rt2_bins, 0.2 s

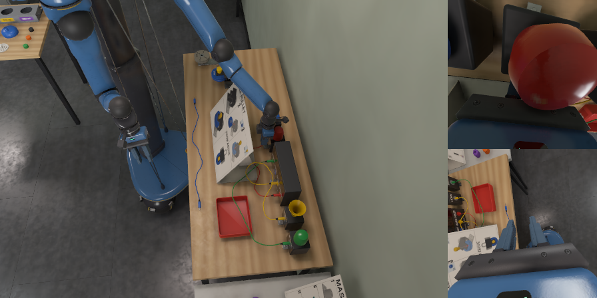R 403 -317 313, 42 -13 -90, -64 -75 -19, 30. L 612 193 50, 2 -7 -100, 72 -69 6, 10. Base. Camera 1039 -602 1379, -35 40 -85, 76 65 0

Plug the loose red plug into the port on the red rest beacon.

0 128 128 128 128 128 128 172 124 124 128 127 129 128 255 128 128 128
